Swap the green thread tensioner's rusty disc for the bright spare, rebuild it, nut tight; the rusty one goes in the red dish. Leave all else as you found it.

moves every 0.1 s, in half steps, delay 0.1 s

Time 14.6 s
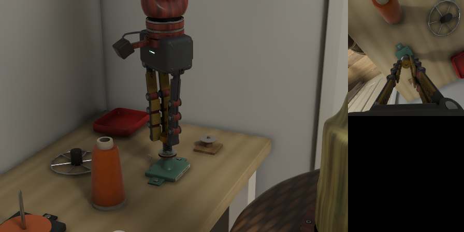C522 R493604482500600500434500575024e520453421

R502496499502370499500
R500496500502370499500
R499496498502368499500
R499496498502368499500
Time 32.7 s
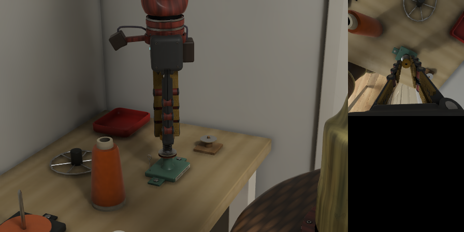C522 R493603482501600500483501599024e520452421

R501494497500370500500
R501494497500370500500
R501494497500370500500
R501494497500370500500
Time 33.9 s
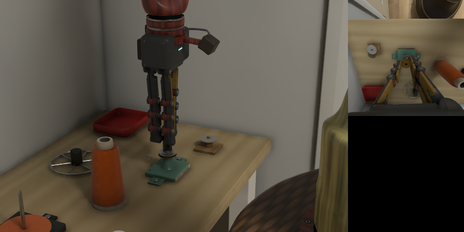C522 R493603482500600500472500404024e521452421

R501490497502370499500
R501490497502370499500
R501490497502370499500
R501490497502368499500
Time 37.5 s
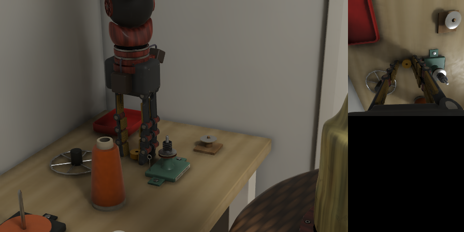C522 R478620496500600500588500452042e510471433

hold
R503478496
R503456496
R503434496
R504428491
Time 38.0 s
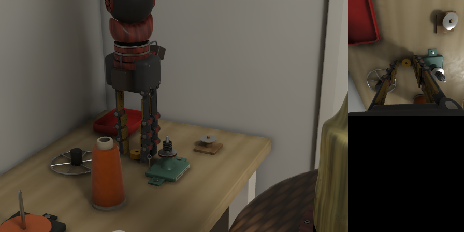C522 R478616496500600500588500452042e510469432

R510426488
R516432483500504500500
R526444476500528500500
R533458468498554501500
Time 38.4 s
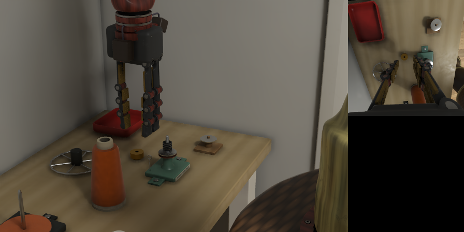C522 R479604495500600501588501452042e514459426

R542474459498574501500
R548490453498580501500
R549506455499568498500
R543516461499548498500
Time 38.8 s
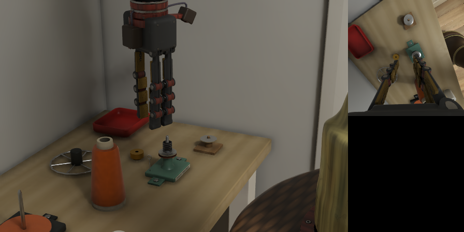C522 R486597488499600501563501422042e519452421

R525530474499524498500
R510540488500510500500
R501544497
R500536500500500500500
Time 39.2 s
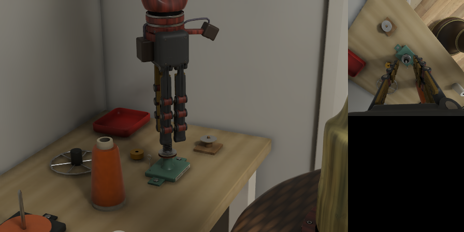C522 R493602482500600500538500408042e520452421

R501518497
hold
hold
hold
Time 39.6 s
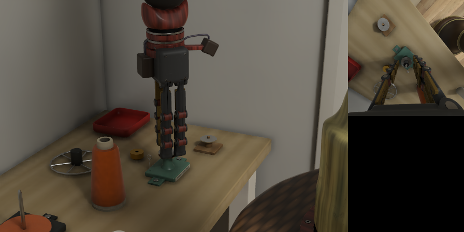C522 R493609482500600500538500407042e520456423

hold
R500498500500500500470
hold
hold
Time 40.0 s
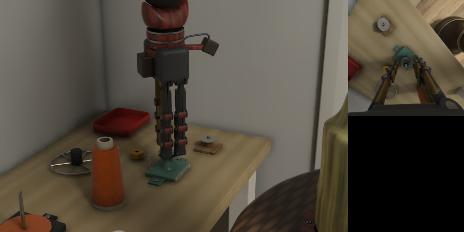C522 R493609482500600500538500407042e519456423

hold
hold
hold
hold
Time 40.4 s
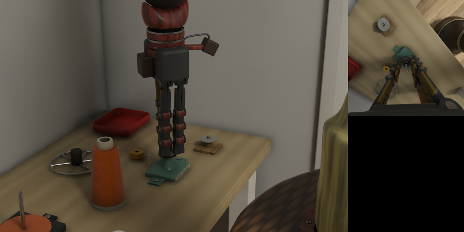C522 R493609482500600500538500407024e520456423

hold
R501486497
R500470496
R499450498
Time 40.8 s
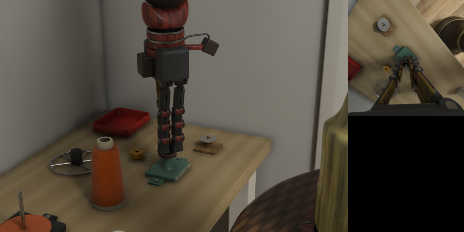C522 R493608482500600500538500407015e520455423

R500440496
R498444510
R495462530
R489482559
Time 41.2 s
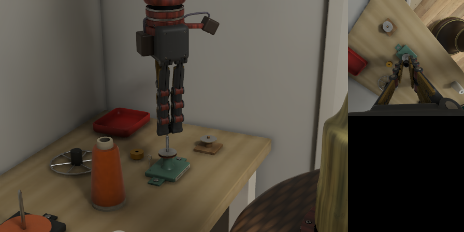C522 R493599482500600501538501407015e522450419

R485496581
R485516586
R488540573
R491562549
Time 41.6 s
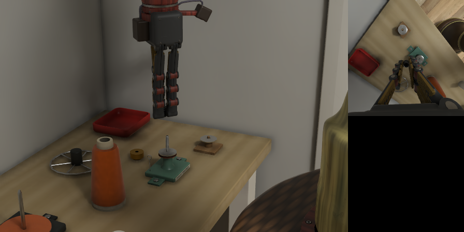C522 R490597497500600499538499407015e520456426

R494572528
R497568513
R501556502
R502540499
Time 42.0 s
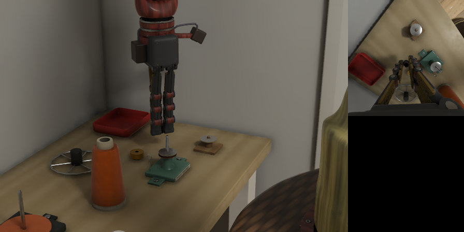C522 R489611505500600499538499407015e517468435

R500530496
R500520496500500500527
hold
hold
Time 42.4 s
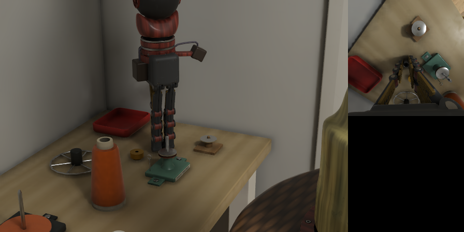C522 R489619505500600500538500407015e516473438

hold
hold
hold
hold
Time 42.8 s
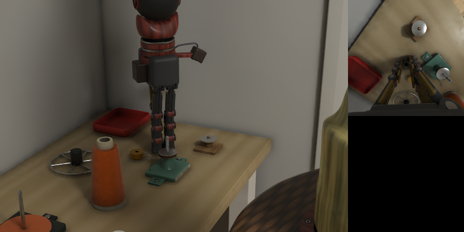C522 R489619505500600500538500407023e516473438

hold
hold
hold
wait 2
R501476497
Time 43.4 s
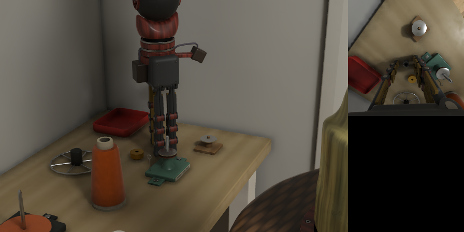C522 R489619505500600500538500407043e516473438

R501454497
R501434497
R502432490
R503432483
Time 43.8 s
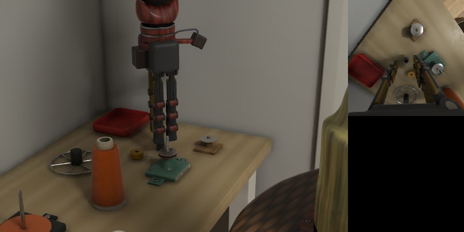C522 R489610505500600500538500407043e517468435

R504436473
R508446453
R512458434500500500500
R515476414
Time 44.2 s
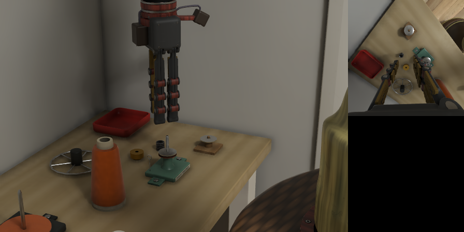C522 R490599499500600500538500407043e519458428

R517496409
R512516427
R506532454
R502542481
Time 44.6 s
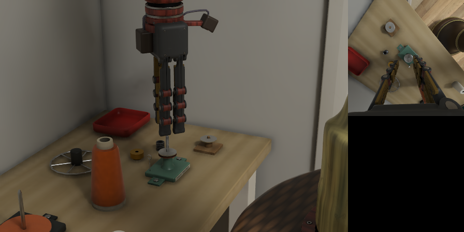C522 R493599484500600501538501407043e521451420

R502546495
R502540499
R501530497
R502516495
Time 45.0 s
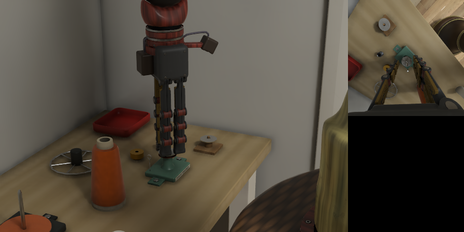C522 R493609482500600500538500407043e520455423

hold
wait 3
R501496497500500500485
hold
hold
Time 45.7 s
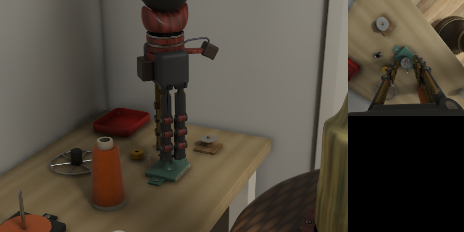C522 R493610482500600500538500407043e519457424

hold
hold
hold
hold
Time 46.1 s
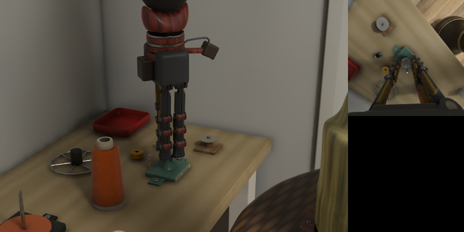C522 R493610482500600500538500407032e519457424

hold
R499492498
R499480498
R501468497
R501458497
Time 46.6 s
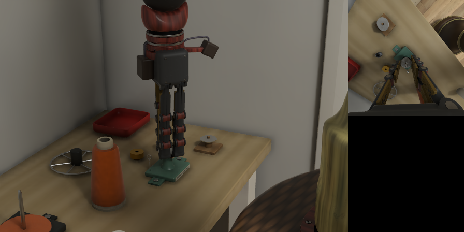C522 R493609482500600500538500407031e519456423

R501454497
R499452498
R508456507
R523468524
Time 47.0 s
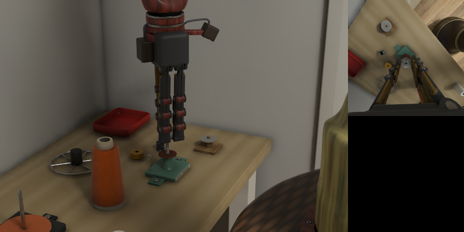C522 R493601482500600500538500407031e521451419

R541480546
R556490566
R565502577
R566514579502500499500
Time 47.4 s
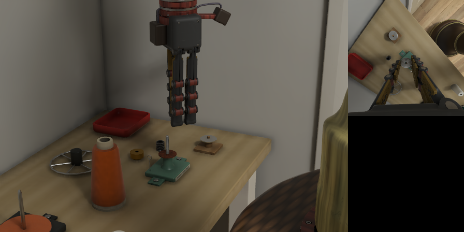C522 R500597490500600499538500407031e525451422

R556532563
R541550546
R524556526
R512548510
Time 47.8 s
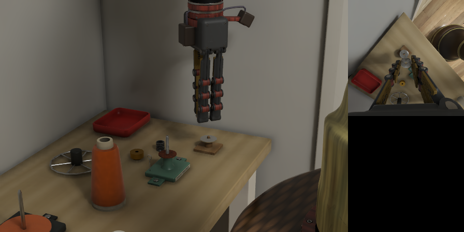C522 R510601503499600499538499407031e530459432

R503528501
R499510498
hold
hold
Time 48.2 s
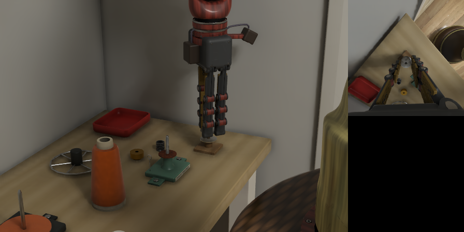C522 R513610506500600500538500407031e530464436

R501504497
R501508497
R500512496
R500508496
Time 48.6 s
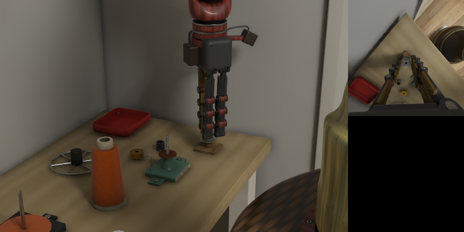C522 R513612506500600500538500407031e530465436

R500506496
R501502497500500500511
Re496502511
hold
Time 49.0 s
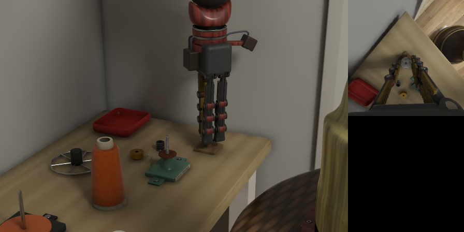C522 R513613506500600500538500407031e530466437

hold
hold
hold
hold
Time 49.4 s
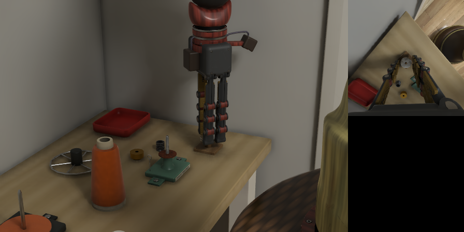C522 R513614506500600500538500407042e530466437

hold
R501484497
R500472496
R497450495
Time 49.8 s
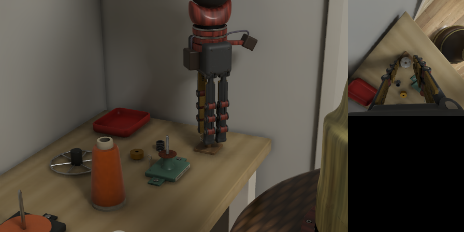C522 R513612506500600500538500407042e530465437

R491438487
R482434478
R471444461
R455460442
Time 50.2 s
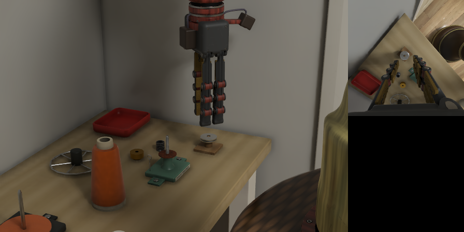C522 R510602503500600500538500407042e530458432

R441474427
R434488417
R435500419
R451516437
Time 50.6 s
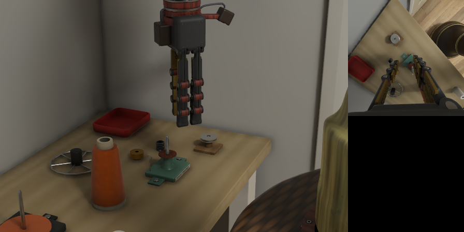C522 R500597491500600500538500407042e525451423

R470534459
R488546481
R498548492
R502542499
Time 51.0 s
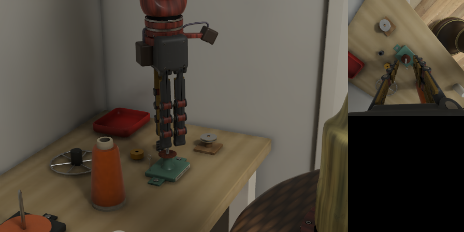C522 R493605482501600500538500407042e520452421

R501534497
R499518498
hold
hold
